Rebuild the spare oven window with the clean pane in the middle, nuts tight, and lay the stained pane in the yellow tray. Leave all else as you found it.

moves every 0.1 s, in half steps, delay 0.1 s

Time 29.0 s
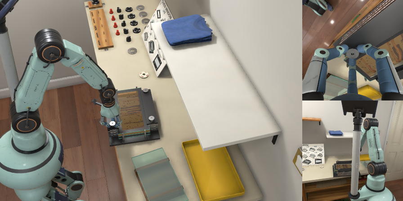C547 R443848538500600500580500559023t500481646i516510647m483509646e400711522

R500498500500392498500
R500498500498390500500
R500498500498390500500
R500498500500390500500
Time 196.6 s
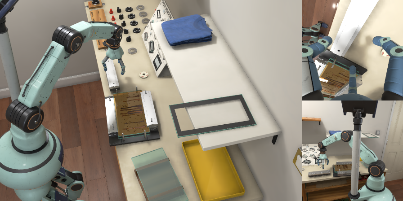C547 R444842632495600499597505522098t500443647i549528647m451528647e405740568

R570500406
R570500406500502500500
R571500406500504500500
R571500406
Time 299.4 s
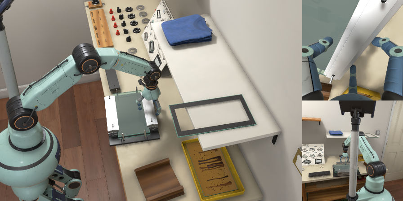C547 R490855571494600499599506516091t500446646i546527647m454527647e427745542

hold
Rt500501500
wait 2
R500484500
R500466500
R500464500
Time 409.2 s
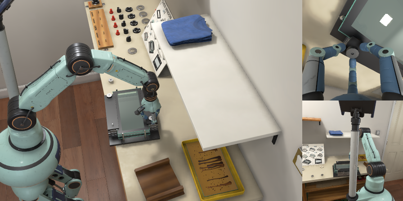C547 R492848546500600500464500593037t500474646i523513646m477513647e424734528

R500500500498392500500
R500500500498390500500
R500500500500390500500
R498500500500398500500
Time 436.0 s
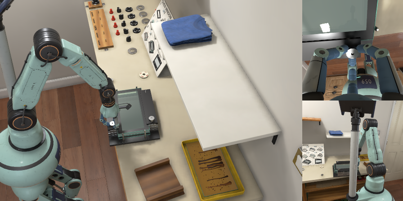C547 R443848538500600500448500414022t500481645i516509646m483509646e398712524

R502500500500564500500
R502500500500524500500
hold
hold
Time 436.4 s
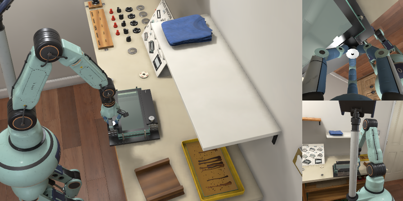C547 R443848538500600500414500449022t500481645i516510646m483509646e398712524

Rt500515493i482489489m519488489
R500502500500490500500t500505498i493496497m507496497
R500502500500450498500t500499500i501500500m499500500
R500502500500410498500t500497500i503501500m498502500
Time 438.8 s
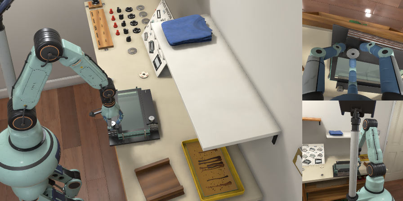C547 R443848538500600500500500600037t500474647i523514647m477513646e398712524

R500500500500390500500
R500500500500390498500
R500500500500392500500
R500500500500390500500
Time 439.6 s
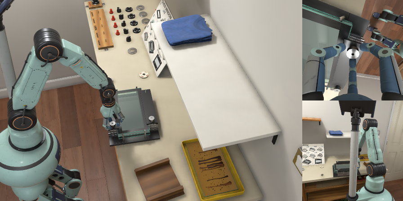C547 R443848538500600500400500497037t500474647i523514647m477513646e398712524

hold
hold
Rt500505500i495497500m504498500
R500500500500502500500
Rt500505500i495497500m504498500
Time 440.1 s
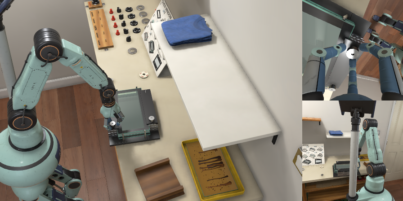C547 R443848538500600500400500493032t500476647i521512647m479512646e398712524

R500500500500510500500t500505500i495497500m504497500
R500500500500548500500t500505500i495497500m504497500
R500502500500588500500t500505498i494496497m505497498
R500502500500604500500t500512493i483491490m515491491
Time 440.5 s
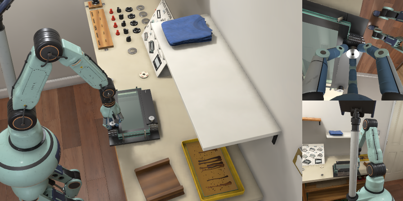C547 R443848538500600500402500519026t500480648i518510648m482511647e398712524

R500502500500608500500t500519489i474486483m524485484
R500500502500610500500t500521489i473486482m525484483
R500500502500608500500
R500500500500608500500
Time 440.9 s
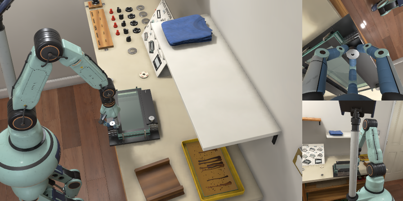C547 R443849538500600500447500585022t500481646i517509646m483510646e398713524

R500500500500608500500m524486485
R502500501500608500500
R502498501502610500500
R502498500502612500500
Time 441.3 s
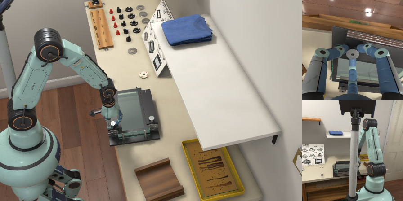C547 R443849538500600499525501597022t500481646i516509646m483510646e399713524

R502500500500610500500
R502500500500608500500
R502498500500608500500
R502498500500608500500
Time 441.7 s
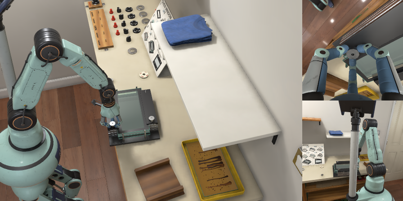C547 R443849538500600500588500547022t500481646i516509646m483510646e399713524

R502500500502610500500
R502498500502608500500
R502498500500608500500
R502498500500608500500
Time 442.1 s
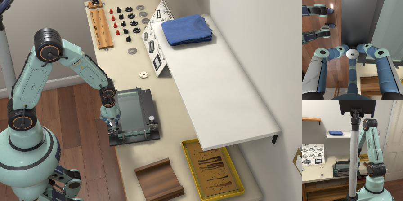C547 R443849538500600500594501466022t500481646i516509646m483510646e399713524

R502498500500608500500
R501498498500610500500
R500498498500610500500
R500498500500608500500
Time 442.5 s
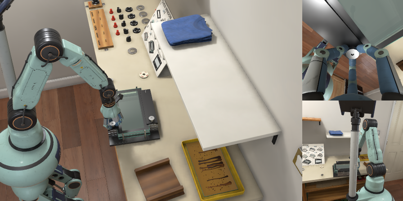C547 R443849538500600500539500408022t500481646i516509646m483510646e399713524

R500498500500610500500
R500498500500610500500
R500498500500608500500
R500498500500608500500
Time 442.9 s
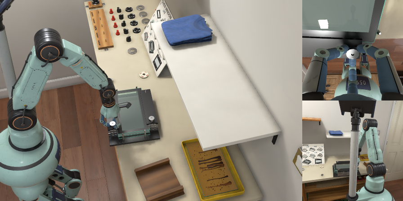C547 R443849538500600500469500405022t500481646i516510646m483510646e399713524

R500498500500602500500
R500498500500564500500
hold
hold
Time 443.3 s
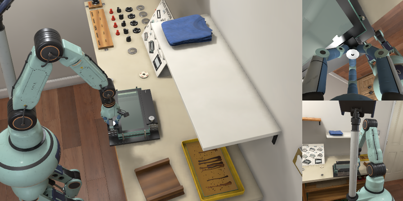C547 R443849538500600500415500447022t500482646i516510646m483510646e399713524

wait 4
R500496500
hold
hold
Rt500515493i481489489m520489489
R500496500500492500500t500505498i493496497m507496497
R498496500500454500500t500499500i501500500m499500500
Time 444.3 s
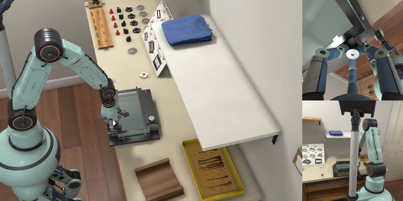C547 R443849538500600500415500447022t500482646i516510646m483510646e399713524

R498498500500412498500t500497500i503501500m498502500
R498498500500394498500t500495500i504502500m497503500
R500500500498390500500t500494500i506502500m495504500
R500500500498392500500m497502500
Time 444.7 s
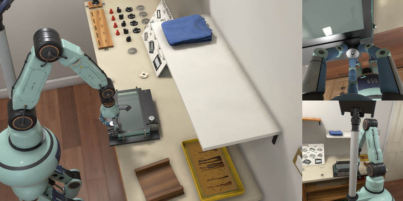C547 R443848538501600500447501415028t500479646i518512647m480511646e398712524

R500500500500392500500t500498500i503501500
R500500498500392500500
R500500498500392500500
R500500500500392500500
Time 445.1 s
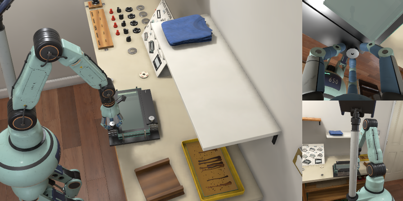C547 R443848538500600500536500407037t500474647i523513647m477513646e398712524

R500500500500392500500
R500500500500392500500
R500500500500392500500
R500500500498390500500
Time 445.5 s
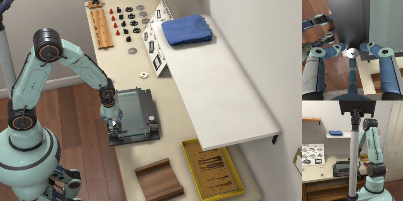C547 R443848538500600501592500462037t500474647i523513647m477513646e398712524

R500500500498392500500
R500500502500390500500
R500500500500392500500
R500500500500392500500
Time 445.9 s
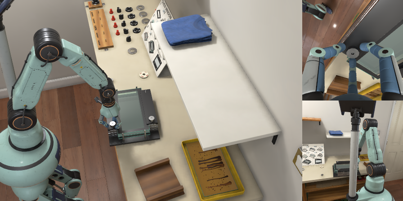C547 R443848538500600500590500543037t500474647i523513647m477513646e398712524

R500500500500392500500
R500500500500392500500
R500500500498390500500
R500500500498392499500
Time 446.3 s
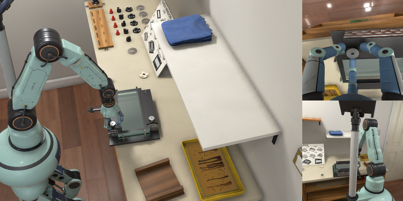C547 R443848538500600500530500595037t500474647i523513647m477513646e398712524

R500500500500392498500
R500500500500392500500
R500500500500390500500
R500500500500390500500
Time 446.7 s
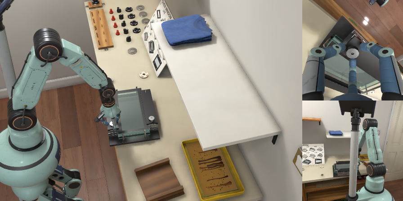C547 R443848538500600500451500587037t500474647i523513647m477513646e398712524

R500500500500392500500
R500500500500392500500
R500500500500398500500
R500500500500438498500
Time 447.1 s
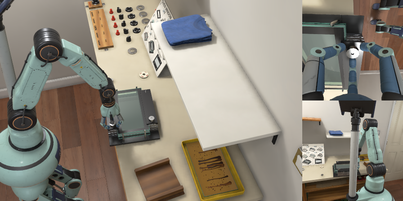C547 R443848538500600500403500523037t500474647i523513647m477513646e398712524

R500500500500476498500
hold
hold
hold
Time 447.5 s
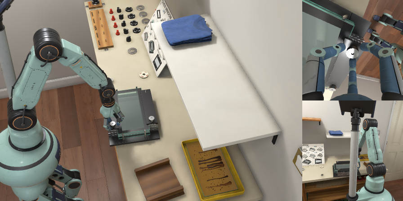C547 R443848538501600500400501494037t500474647i523513647m477513646e398712524

hold
R500502500
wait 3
R500500500500502500500t500505500i495497500m504498500
hold
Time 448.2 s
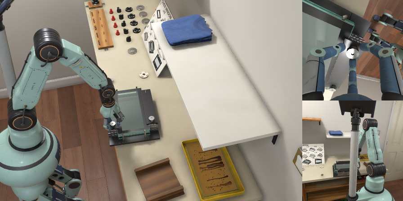C547 R443848538501600500400501494037t500474647i523513647m477513646e398712524

R500500500500502500500t500505500i495497500m504498500
R500500500500510500500t500505500i495497500m504497500
R500500500500548500500t500505500i495497500m504497500
R500500500500588502500t500501500i498499499m501499500
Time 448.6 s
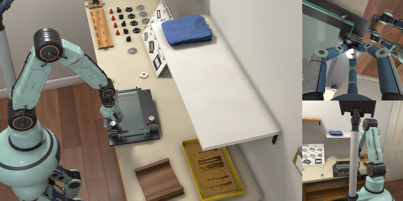C547 R443848538501600500400501498027t500479647i519511647m481511647e398712524

R500502500500604502500t500508496i488494494m510494495
R500502500500608500500t500516491i478490487m520488488
R500500500500608500500t500521488i472486482m526484482
R500500500500610500500t500520489m524484483
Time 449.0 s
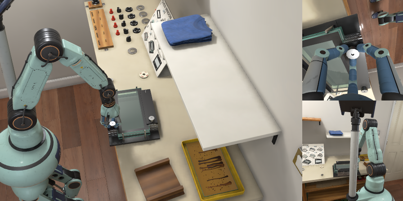C547 R443849538500600500424500565023t500481646i517509646m483511646e399713524

R500500500500608500500i473487483
R500498500500608500500t500519490
R500498500500610500500
R500500500500608500500
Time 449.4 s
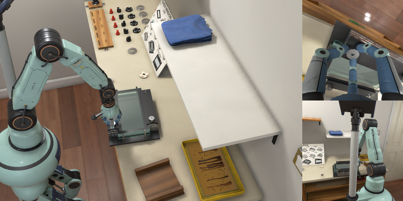C547 R443849538500600500497500600022t500482646i517509646m484510646e399713524

R500500500502610500500
R500498500502610500500
R502498500500610500500
R502498500500608500500
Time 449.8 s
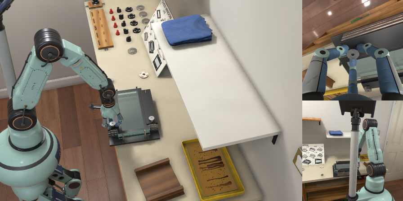C547 R443849538500600500563500577022t500482646i517509646m484510646e399713524

R502498500500610500500
R502498500500610500500i473488483m523484484
R500498500500608500500
R500498500502608500500
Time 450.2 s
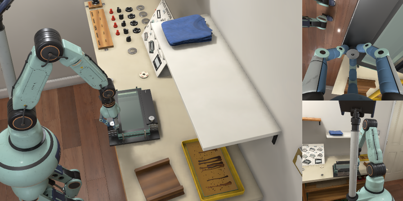C547 R443849538500600500600500495022t500482646i517508646m484510646e399713524

R501498498502608500500
R501498498500610500500
R500498500500608500500
R500498498500608500500
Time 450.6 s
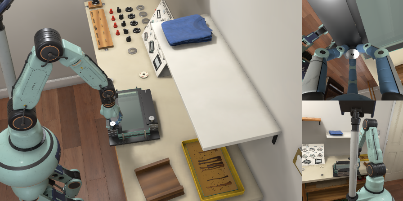C547 R443849538500600500564500423022t500481646i517509646m483510646e399713524

R500498498500610500500
R500498498500610500500
R500498498500608500500
R500498500500608500500
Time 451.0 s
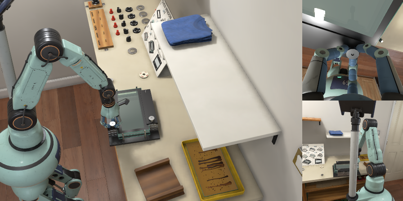C547 R443849538500600500487500401022t500481646i516509646m483510646e399713524

R500498500500608500500
R500498500500602500500
R500498500500562500500
R500498500500524500500i473489484m524485484
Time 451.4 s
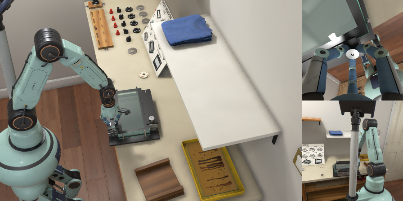C547 R443849538500600500420500440022t500481646i516509646m483510646e399713524

Rt500517491i476491486m521487486
Rt500513494i480493490m517489490
Rt500515492i478491488m520488488
Rt500514493i480492489m518489489
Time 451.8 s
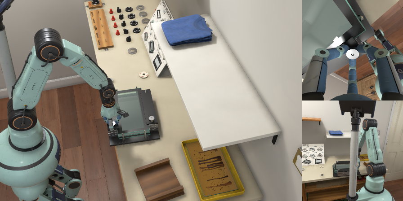C547 R443849538500600499414500449022t500481646i516509646m483510646e399713524

R498498500t500513494i481492490m518489490
R498496500
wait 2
R498498500502498500500t500507497i490496495m509494495
R498498500500490500500t500501500i499500500m501500500
R498498500500454500500t500498500i502501500m498501500
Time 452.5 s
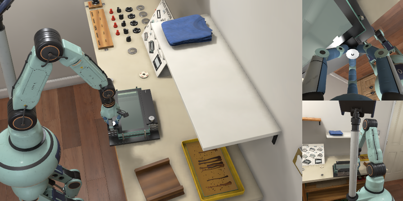C547 R443849538500600500415500447023t500481646i516510646m482510646e399713524

R498498500500412500500t500496500i503502500m497502500
R500498500500394500500t500495500i505503500m496503500
R500500502500392500500t500495499i505502499
R500500502500390500500t500497500i504501500
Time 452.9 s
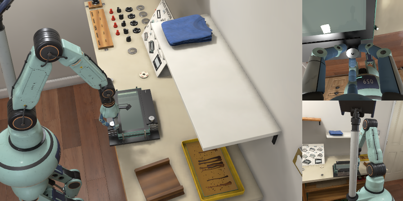C547 R443848538500600500464500407033t500476647i521513647m479512646e398712524

R500500500500390500500i502500500
R500500500500390500500
R500500500500392500500
R500500500500392500500
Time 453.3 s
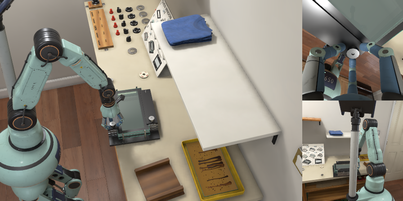C547 R443849538500600500545500411037t500473647i523513646m477513646e398712524

R500500500500392500500
R500500500500392500500
R500500500500392500500
R500500500500390500500
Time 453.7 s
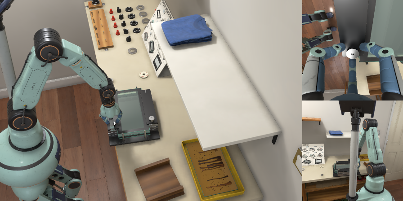C547 R443848538500600501596500472037t500473647i523513646m477513646e398712524

R500500500500390500500
R500500500500390498500
R500500500500390498500
R500500500498388500500
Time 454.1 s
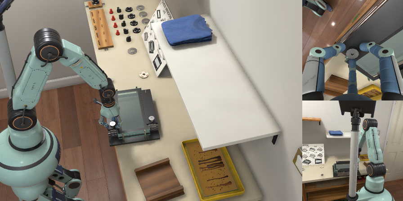C547 R443849538500600501585500552037t500473647i523513646m477513646e398712524

R502500500498390500500
R500500500500392500500
R500500500500390500500
R500500500500388500500
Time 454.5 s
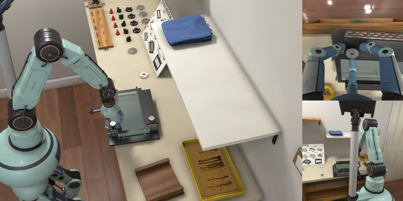C547 R443849538500600500529500596037t500473647i523513646m477513646e398713524

R500500500500388500500
R500500500500390498500
R500500500500392498500
R500500500498392500500
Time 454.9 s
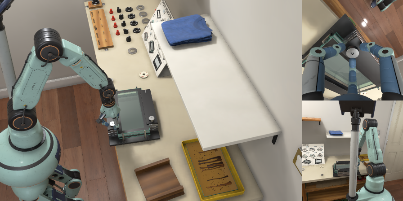C547 R443849538500600500440500580037t500473647i523513646m477513646e398712524

R500500500498390500500
R500500500500390500500
R500500500500398500500
R500500500500436500500
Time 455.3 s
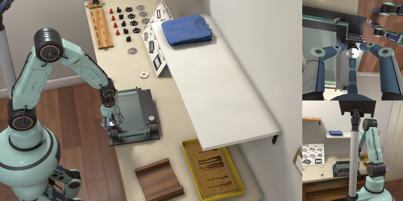C547 R443849538500600500401500510037t500473647i523513646m477513646e399713524

hold
hold
R500500498500500500500
hold
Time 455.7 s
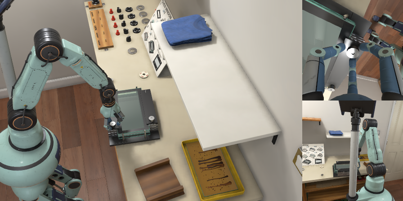C547 R443849538500600500400500492037t500473647i523513646m477513646e399713524

R500500500
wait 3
R500502500
hold
hold
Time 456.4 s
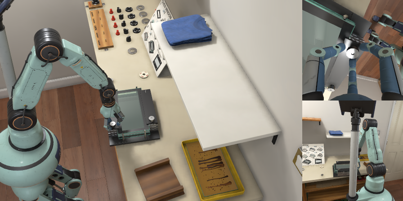C547 R443849538500600500400500491037t500473647i523513646m477513646e399713524

hold
Rt500505500i496498500m504498500
R500500500500502500500
Rt500505500i496498500m504498500
R500500500500510500500t500505500i496498500m504498500
R500500500500546500500t500505500i496498500m504498500
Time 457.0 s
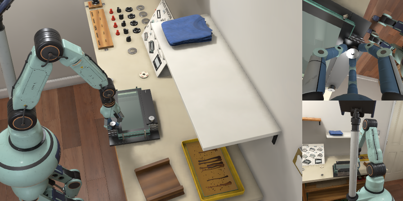C547 R443849538500600500400500492029t500478647i520511646m481511646e399713524

R500500500500582500500t500499500i498499500m504498500
R500502500500598500500t500505498i494497498m505496498
R500502500500602500500t500513494i484492492m514491492
R500502500500604500500t500521489i475488484m523485484
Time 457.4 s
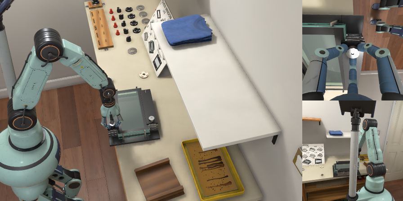C547 R443849538500600500410500543025t500479647i519509647m483511647e399713524

R500502500500602500500t500522488i473487483m524484483
R500500500500604500500
R500500500500604500500i475487484
R500500502502604500500
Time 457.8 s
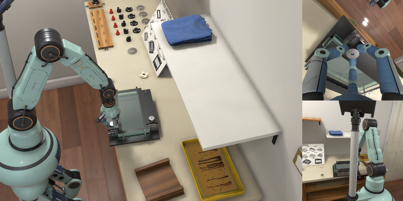C547 R443849538500600499465500594022t500481646i517509646m484510646e399713524

R500500502502604500500
R500500502500602500500
R500500502500602500500
R500500502502604500500
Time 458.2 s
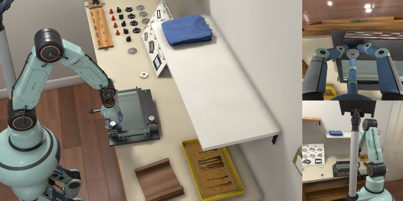C547 R443849538500600500542500591022t500481646i517509646m484510646e399713524

R500500502502604500500
R500500502500602500500
R500500502500602500500
R500500502502602500500
